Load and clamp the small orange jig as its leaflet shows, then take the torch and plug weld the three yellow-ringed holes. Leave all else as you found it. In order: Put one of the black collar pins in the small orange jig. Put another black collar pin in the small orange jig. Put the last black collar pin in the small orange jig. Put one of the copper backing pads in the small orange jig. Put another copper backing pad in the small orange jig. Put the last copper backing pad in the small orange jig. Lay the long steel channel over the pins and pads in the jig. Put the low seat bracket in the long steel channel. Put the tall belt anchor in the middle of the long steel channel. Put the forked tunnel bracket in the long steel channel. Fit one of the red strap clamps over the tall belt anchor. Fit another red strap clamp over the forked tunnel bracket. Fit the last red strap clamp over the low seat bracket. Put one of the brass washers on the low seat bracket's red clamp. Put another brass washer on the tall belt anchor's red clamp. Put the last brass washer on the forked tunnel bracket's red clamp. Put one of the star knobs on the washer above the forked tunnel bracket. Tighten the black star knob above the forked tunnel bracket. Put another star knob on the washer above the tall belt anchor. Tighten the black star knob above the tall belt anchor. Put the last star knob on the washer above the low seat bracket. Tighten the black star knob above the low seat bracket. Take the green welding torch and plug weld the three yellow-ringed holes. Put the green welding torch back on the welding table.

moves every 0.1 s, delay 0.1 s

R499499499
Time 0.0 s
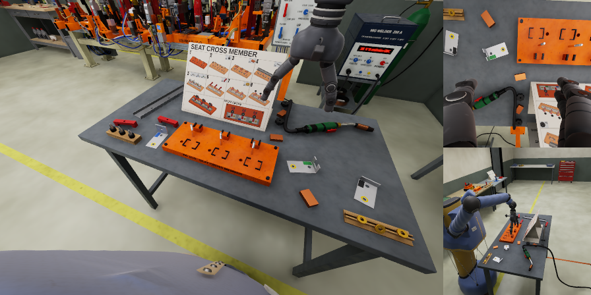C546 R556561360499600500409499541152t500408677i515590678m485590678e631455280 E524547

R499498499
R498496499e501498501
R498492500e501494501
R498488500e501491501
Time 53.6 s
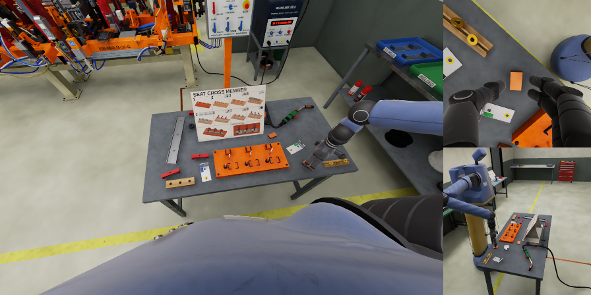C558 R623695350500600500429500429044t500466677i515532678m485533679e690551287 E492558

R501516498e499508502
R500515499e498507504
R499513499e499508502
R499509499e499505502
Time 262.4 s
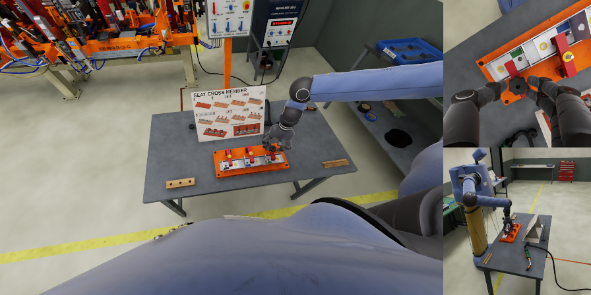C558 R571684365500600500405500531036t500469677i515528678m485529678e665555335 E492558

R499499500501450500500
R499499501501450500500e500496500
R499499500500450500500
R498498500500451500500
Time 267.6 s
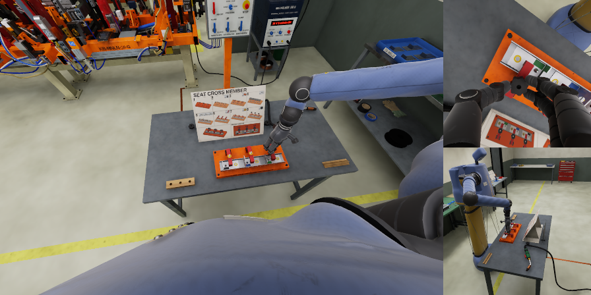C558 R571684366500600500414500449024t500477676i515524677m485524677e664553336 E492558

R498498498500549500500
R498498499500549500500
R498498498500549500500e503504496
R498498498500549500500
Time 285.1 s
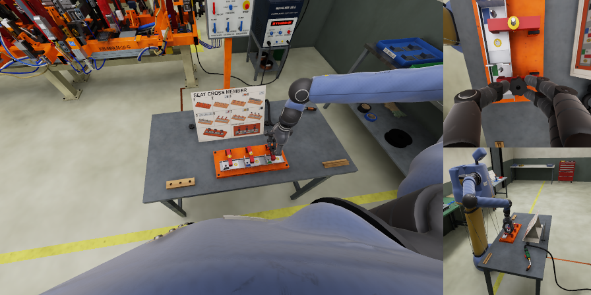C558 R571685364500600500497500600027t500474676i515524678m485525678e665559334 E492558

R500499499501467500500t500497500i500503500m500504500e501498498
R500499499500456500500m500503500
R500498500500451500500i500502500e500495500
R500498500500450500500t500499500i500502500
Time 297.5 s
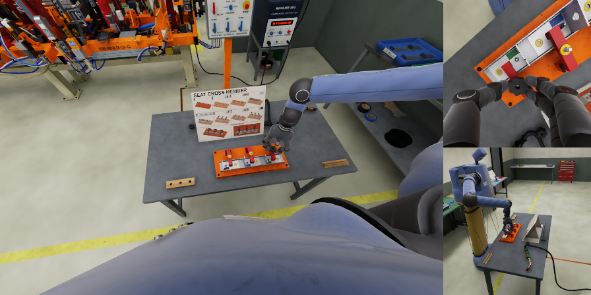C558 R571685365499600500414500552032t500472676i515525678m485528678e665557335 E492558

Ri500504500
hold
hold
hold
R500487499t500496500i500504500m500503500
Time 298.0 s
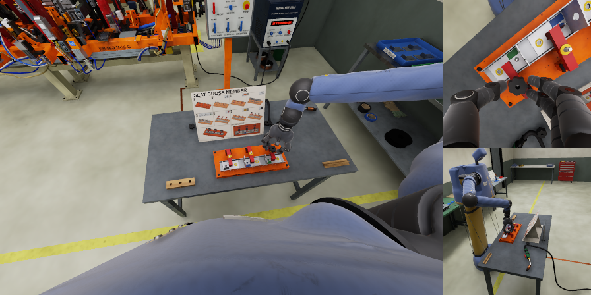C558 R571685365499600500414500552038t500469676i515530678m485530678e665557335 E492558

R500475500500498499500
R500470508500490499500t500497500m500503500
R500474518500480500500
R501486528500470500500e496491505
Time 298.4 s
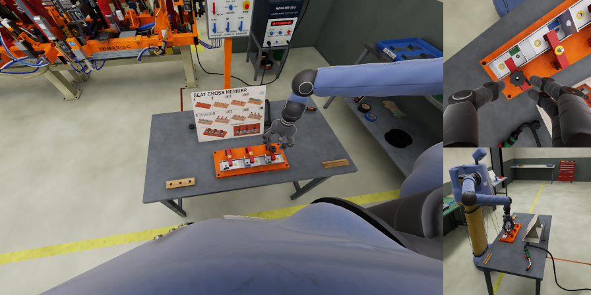C558 R572676367500600500410500543045t500465677i515533678m485533678e666553334 E492558

R502497534500464500500e491494510
R502504537500462500500
R502505537501461500500
R502505535501461500500e488497514
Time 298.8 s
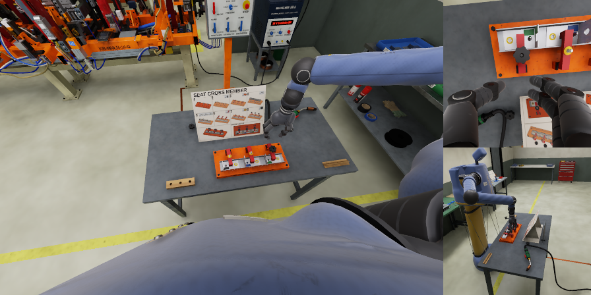C558 R573675382499600499400499493046t500465677i515534678m485533678e663550337 E492558

R503504536501461500500
R503503536501461500500
R503504536501461500500
R502505536502461500500
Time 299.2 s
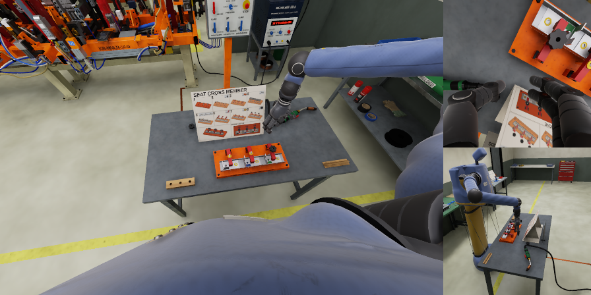C558 R574678397499600499420499440046t500465677i515534678m485533678e657549343 E492558

R502505536502461500500e484494516
R502504536501461499500
R502503536501461499500
R502506535501462500500
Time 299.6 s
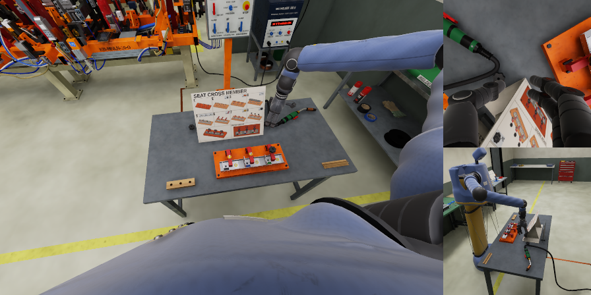C558 R575682413500600499465499406046t500465677i515534678m485533678e650548350 E492558

R503508533502464501500
R502517525502473500500
R501526515501483500500e484511513
R500526506501492500500e488511510
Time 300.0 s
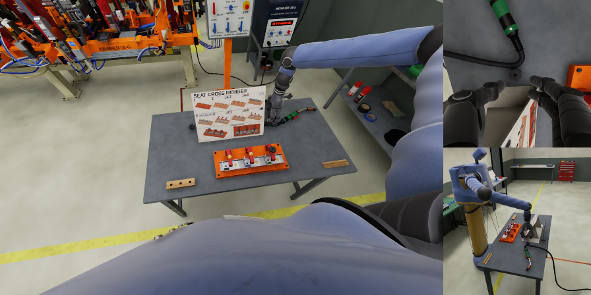C558 R577688426500600499510499400046t500465677i515534678m485533678e643549356 E492558

R499519501e494512505
R499508498
hold
hold
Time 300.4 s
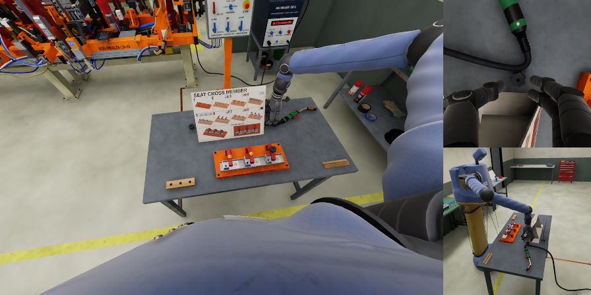C558 R577695426500600500514500401046t500465677i515534678m485533678e640551358 E492558

hold
hold
R500509498
R501519498
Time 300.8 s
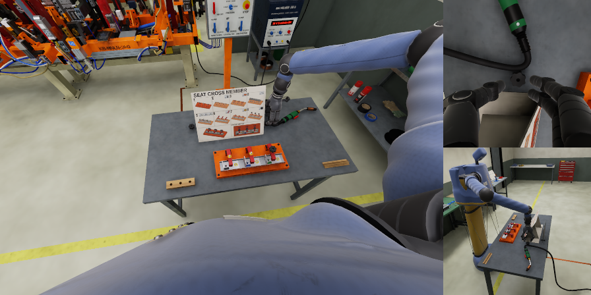C558 R577695427499600500514500401046t500465677i515534678m485533678e640551358 E492558

R502521498
R500516499
R499508498
hold
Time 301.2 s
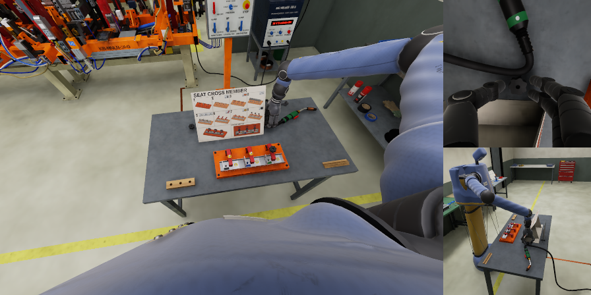C558 R577703426500600500514500401046t500465677i515534678m485533678e638556359 E492558

hold
hold
Rt500504500i500496500m500495500
Rt500505500i500495500m500494500
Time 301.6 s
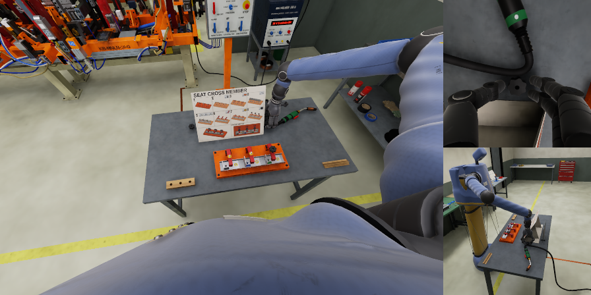C558 R578703426500600500514500401046t500465677i515534678m485533678e639556359 E492558

Rt500505500
Rt500505500i500495500m500494500
Rt500505500i500495500m500494500
Rt500505500m500494500
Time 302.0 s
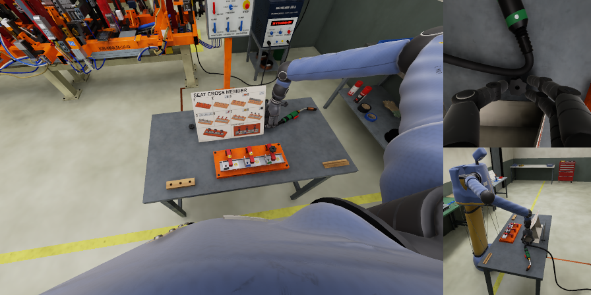C558 R578703426500600500514500401033t500471676i515528678m485526678e638556359 E492558

Rt500501500i500495500m500494499
Rt500499500i500496500m500499499
Ri500496500
Ri500495500
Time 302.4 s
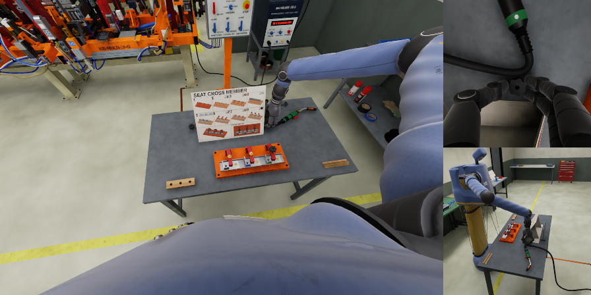C558 R578703426500600500514500401029t500472677i515523678m485524678e639556359 E492558

Rt500502500i500501500m500499500
Rt500509497i500496498m500494498
Rt500515495i500491497m500489497
Rt500515494i500489496m500488496
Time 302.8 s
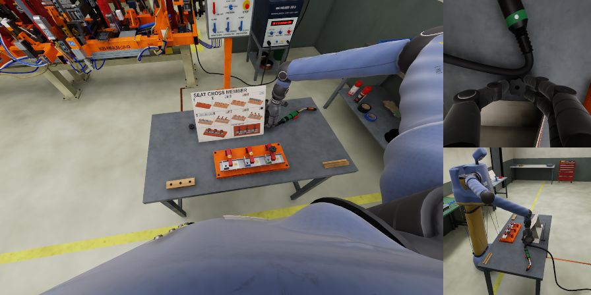C558 R578703426500600500514500401027t500473676i515522678m485524678e639556359 E492558

Rt500513496
hold
hold
R500486498500499499500
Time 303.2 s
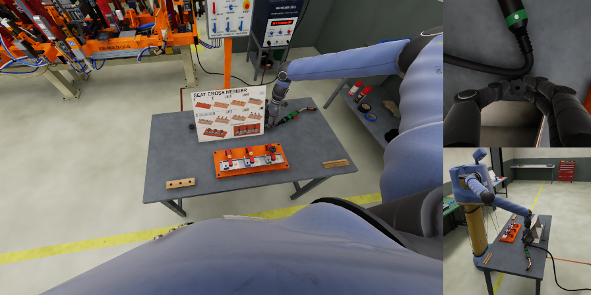C558 R578703426500600500514500401025t500474676i515521677m485523678e639556359 E492558

R500475495500496499500
R503473483500486500500t500514495i500489496m500488496
R507480469500475500500
R510485457500466500500e524483481
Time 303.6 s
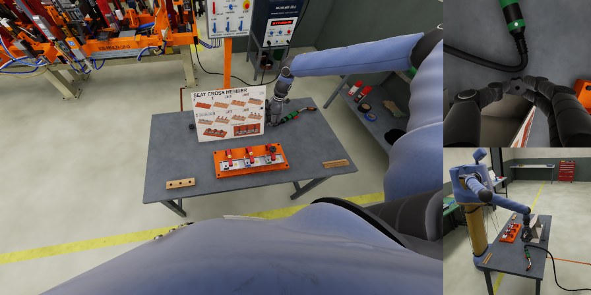C558 R579695421500600500527500404025t500474676i515521677m485523678e642552356 E492558

R510487453500462500500t500516494i500488496m500486495e528494476
R506487453499460500500t500518494i500486496m500485495e528500476
R501488455499460500500t500519493i500486495m500484495e521496480
R491488458499461500500
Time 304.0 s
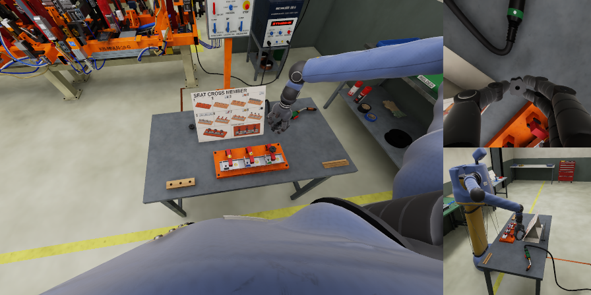C558 R582690403500600501574500433024t500475676i515521677m485523678e653548347 E492558

R482488460499460500500e508499492
R473487464500460500500e503506497
R466488467499461500500
R462488468499460500500
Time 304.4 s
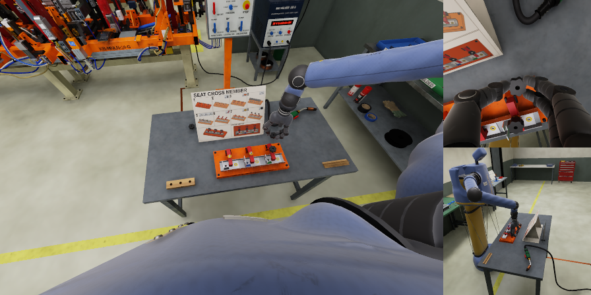C558 R574686387500600501599500484024t500475676i515521677m485523678e657547343 E492558

R461488469499460500500
R461487468500460500500
R461487468500461500500e480492518
R461488468500461500500e475490521
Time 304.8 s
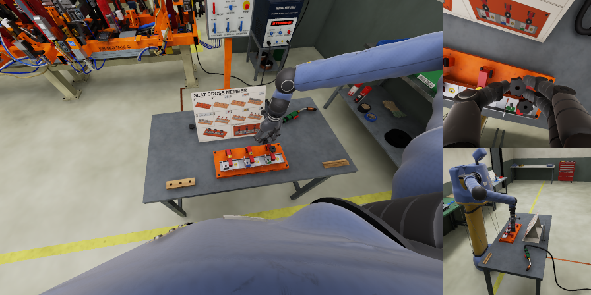C558 R558681374500600501591500542024t500475676i515521677m485523678e651545349 E492558

R462488469499462500500
R467491473499467500500
R474497478499473500500
R485505486499484500500
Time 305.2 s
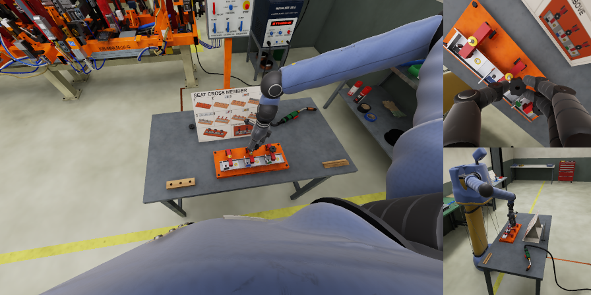C558 R544677363500600500558500581024t500475676i515521677m485523678e640541359 E492558

R493511493500493500500
R498509498t500516495i500488496m500485495
Rt500512496i500491497m500488496
hold
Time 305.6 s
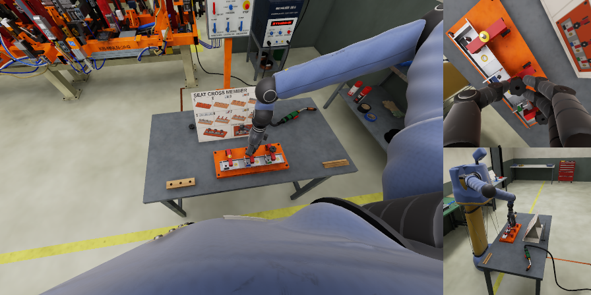C558 R541681361500600500549500587024t500474676i515521677m485522678e635544362 E492558

hold
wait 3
R499500498
R498502498
R498503498
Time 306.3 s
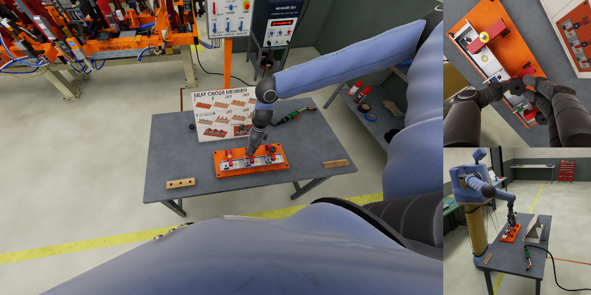C558 R541681361500600500550500587025t500474676i515521677m485523678e635544362 E492558

R499503498
R499502499
R499502499
hold
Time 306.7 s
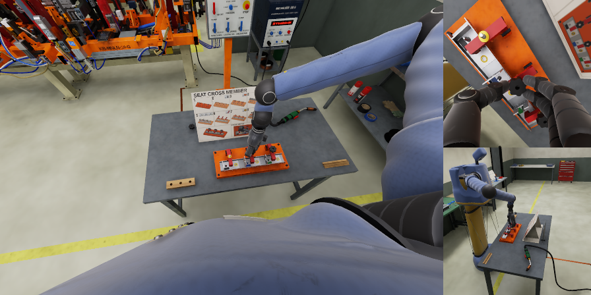C558 R541683360500600500550500587025t500474676i515521677m485523678e635546362 E492558

hold
hold
R499501499500502500500
R499502499500505500500
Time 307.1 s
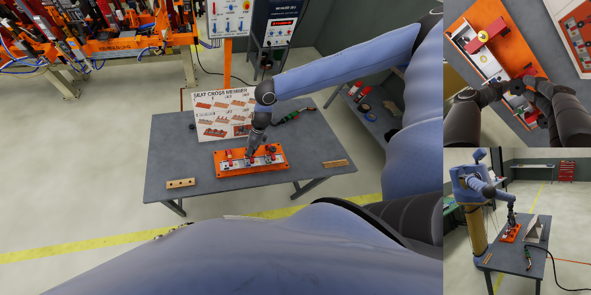C558 R541683360500600500550500587025t500474676i515521677m485523678e635546362 E492558

R499502499500510500500
R499501499500517500500t500515495i500489496m500487495
R499501499500531500500t500517494i500487496m500485495
R499501499500543500500t500519493i500486495m500484494e504505498
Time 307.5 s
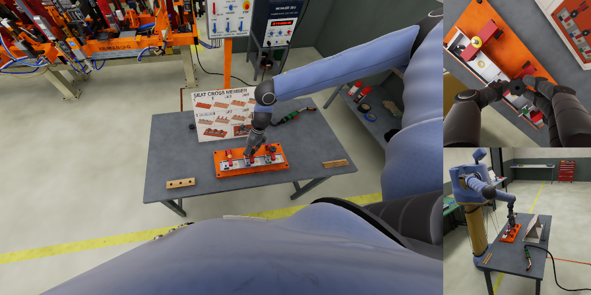C558 R541684361500600500566500575024t500474676i515520677m485522677e635547362 E492558

R499500499500548500500
R499500499500549500500e505505497
R499500499500550500500
R499500498500550500500
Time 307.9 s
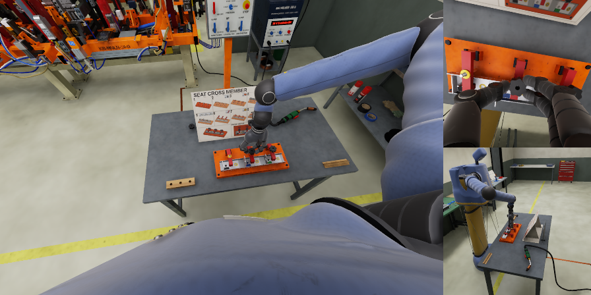C558 R541684361500600500599500517024t500475676i515520677m485522677e636548362 E492558

R499500498500550500500e507507496
R499500498500550500500
R498500498500549500500
R498500498500549500500e505508496
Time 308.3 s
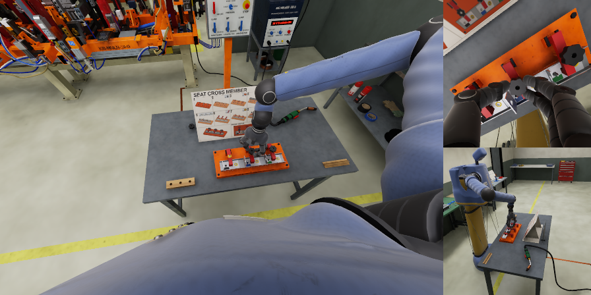C558 R541683361500600500585500448024t500475676i515520677m485522677e637550361 E492558

R498500498500550500500
R498500498500550500500e504507496
R498500498500550500500
R498500498501549500500e503505497
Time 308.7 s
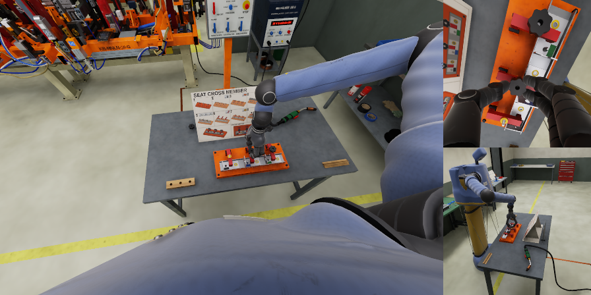C558 R541684361500600500530500405024t500475676i515520677m485522677e638554360 E492558

R498500498501549500500
R497500498500549500500
R497500499500550501500e505508495
R497500499500550500500
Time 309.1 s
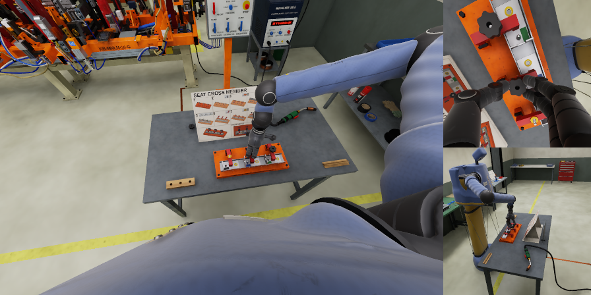C558 R541684360500600500461500408024t500474676i515520677m485522677e639556359 E492558

R497500499500550500500e504506497
R497500499500549500500
R497500499500549500500e504505497
R497500499500549500500
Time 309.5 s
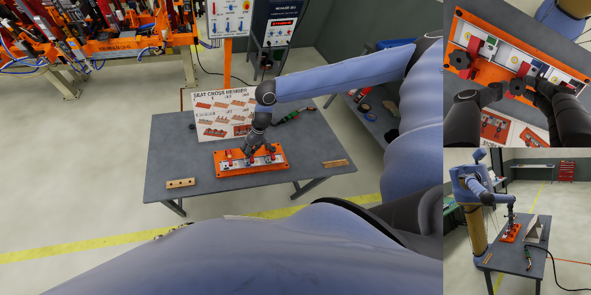C558 R541684360500600500411500455024t500474676i515520677m485522677e640558359 E492558

R497500499500550500500e505504497
R498500500500550501500
R498500500501549500500
R498500499500549500500e502505497
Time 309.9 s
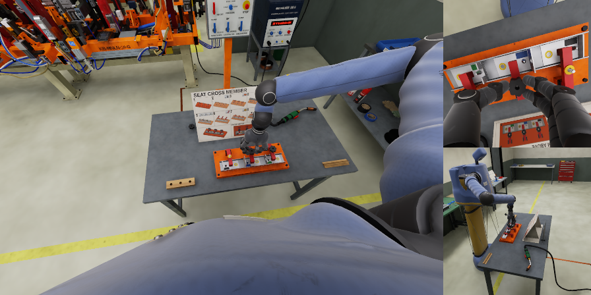C558 R541684360500600500403500525024t500474676i515520677m485522677e640559358 E492558

R497500500500550500500
R498500500500550500500
R498499499500549500500e505506496
R498499499501545500500
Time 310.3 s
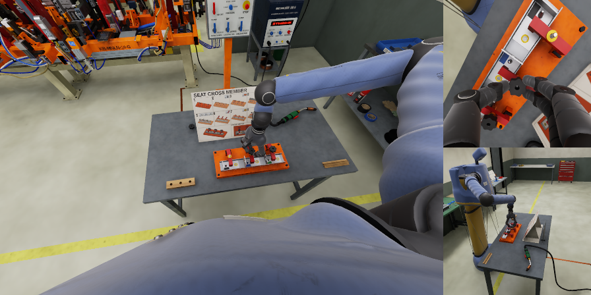C558 R541684360500600500443500582024t500474676i515520677m485522677e641562357 E492558

R498500499501528500500
hold
R499499499500502500500
hold
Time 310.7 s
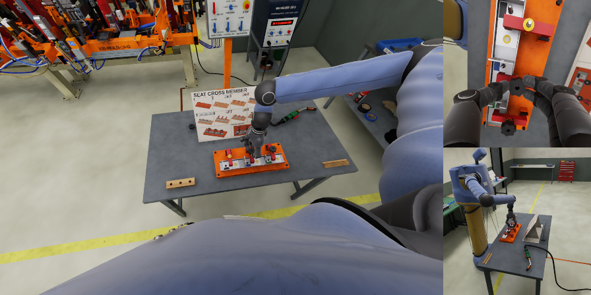C558 R541684360500600500473500596024t500474676i515520677m485522677e641563357 E492558

hold
R499499499500498500500t500512496i500492497m500490497
R499498499500495500500t500503499i500498499m500497499
R499498499500489500500t500499500i500501500m500501500
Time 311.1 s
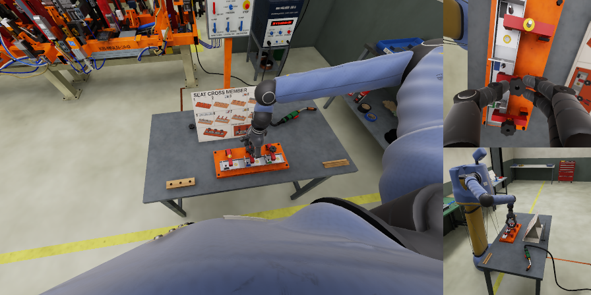C558 R541684360500600500472500596025t500474676i515520677m485522677e641563357 E492558

R499499499500482500500t500498500i500502500m500502500e504498498
R499499499500469500500t500497500i500503500m500503500
R499499499500457500500t500497500i500503500m500503500e503495499
R499498499500451500500m500503500
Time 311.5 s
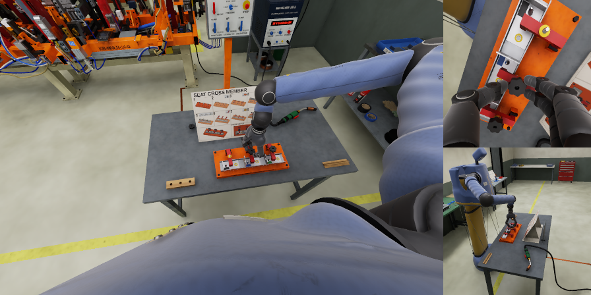C558 R541684360500600500441500580031t500470676i515523677m485525677e641562357 E492558

R499498499501451500500i500504500e502495499
R500499498500451500500i500504500m500502500
R500499499500450500500m500502500e502495499
R499499500500450500500i500503500
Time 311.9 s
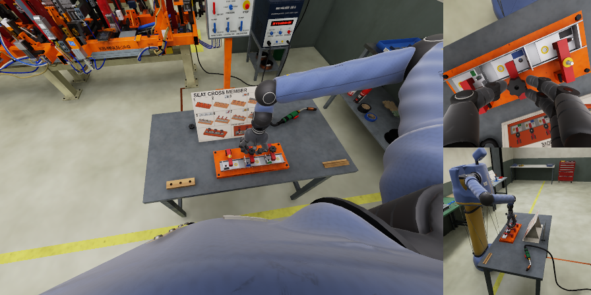C558 R541684360500600500402500522036t500469676i515527677m485528678e641560358 E492558

R499498500500450500500
R500498499500450500500e501495499
R500499499501450500500
R499499499501450500500
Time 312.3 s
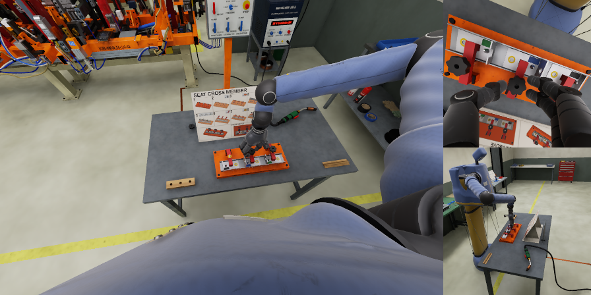C558 R541684360500600500413500451037t500469676i515529677m485529678e640558358 E492558

R499499499500451500500e500495500
R499499499500451500500
R499498499500450500500i500500501
R499498499500450500500e500494500
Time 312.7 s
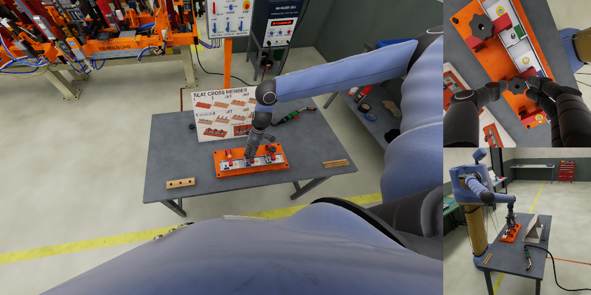C558 R541684360500600500467500406037t500469676i515529677m485529678e639556359 E492558

R499499499501450500500
R499499499501450500500
R499499499500450500500e500495500
R499498499500451500500
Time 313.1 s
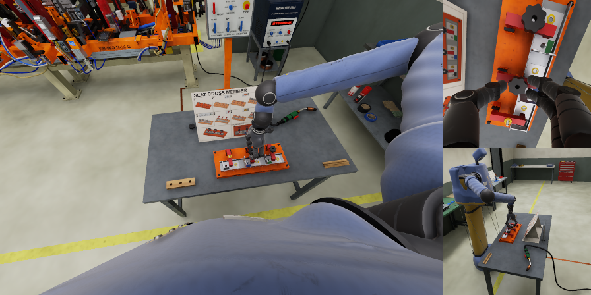C558 R541684360500600500539500408037t500469676i515529678m485529678e639554359 E492558

R498498499500451500500
R499499498500451500500
R499499499501450500500e500494500
R499499499501450500500
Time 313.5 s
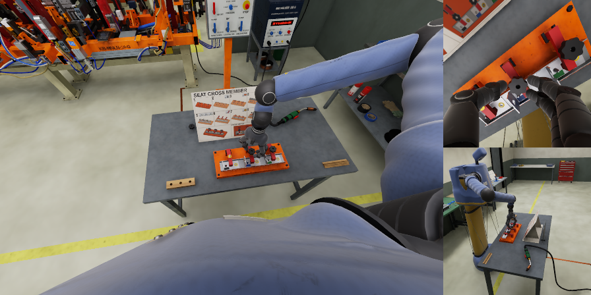C558 R541684360500600500590500456037t500469676i515529678m485529678e638552360 E492558

R498498499500450500500
R499498498500450500500
R499499498500450500500e500494501
R499499498500451500500
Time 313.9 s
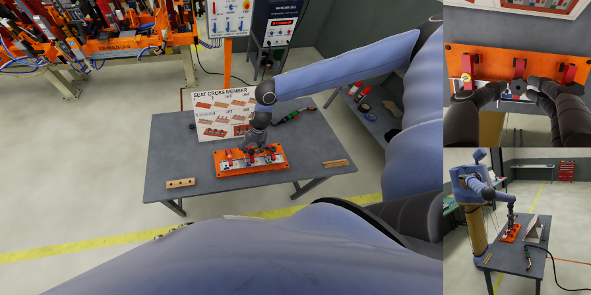C558 R541684360500600500596500528037t500469676i515529678m485529678e637549361 E492558

R499498499500451500500
R499498499500450500500e500494500
R499498499501454500500
R499499499501472500500
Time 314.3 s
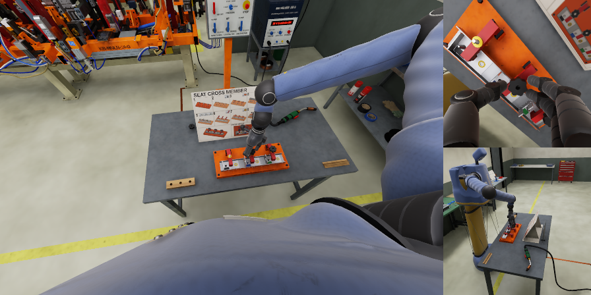C558 R540684360500600500554500584037t500469676i515529678m485529678e635547362 E492558

hold
hold
Ri500499500
R499499499500501500500t500504501i500494500m500496501
R499499498500502500500
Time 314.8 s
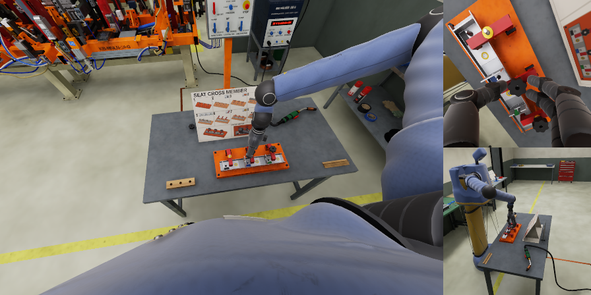C558 R541684360500600501540500592037t500469676i515529678m485529678e635546362 E492558

R499498498500504500500t500505500i500494500m500496500
R499498499500507500500t500506500i500494500m500494500
R499499499500514500500t500502500i500494500m500499500
R499499499500522499500i500498500
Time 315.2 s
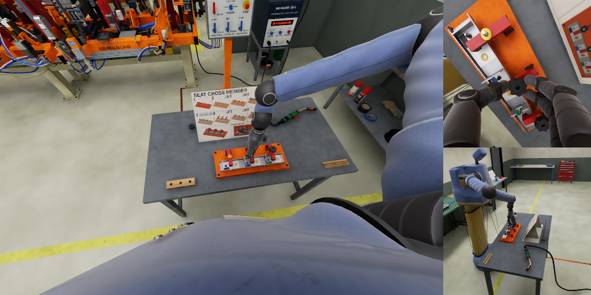C558 R541684360499600500545500589029t500473677i515523678m485526678e635546362 E492558

R499499499500534499500t500509497i500495498m500493498
R499499499500544500500t500517494i500489496m500487496e504504497
R500499499500549500500t500522491i500484494m500482494
R500499499500549500500i500484494e506504497
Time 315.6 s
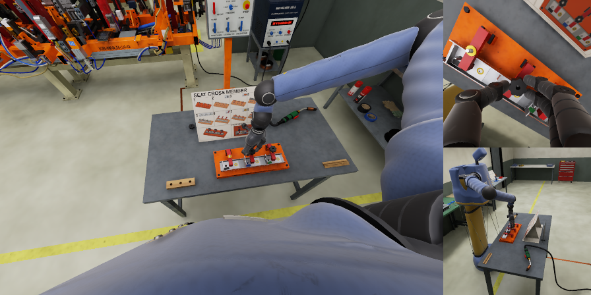C558 R541684360500600500580500559026t500475677i515521678m485525679e635548362 E492558

R500499499500549500500t500521492i500484494m500482494
R500498498500549500500t500521492
R500498498500549500500e507505496
R499498498500550500500
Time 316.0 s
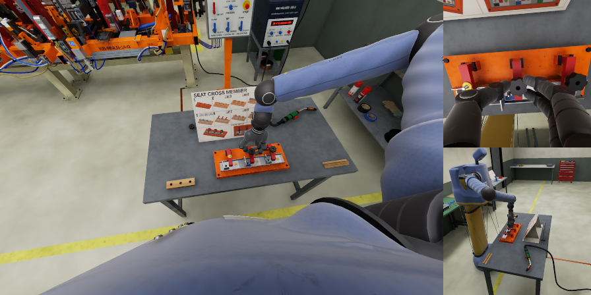C558 R541684361500600500600500492024t500475677i515521678m485524678e637550361 E492558

R499498497500549500500
R499498497500549500500e506505496
R499498497500549500500
R498499497500549500500
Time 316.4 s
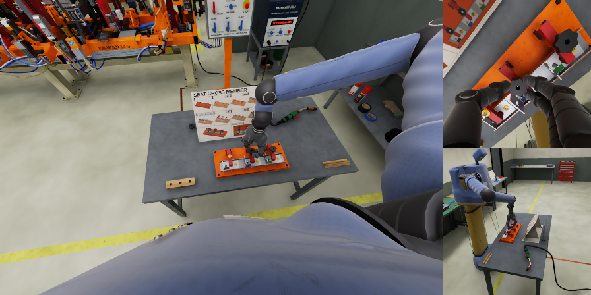C558 R541684361500600500570500428024t500475677i515520678m485524678e638552360 E492558

R498498497500549500500e505507496
R498498497500549500500
R497498497500549500500e504505497
R497498497500549500500
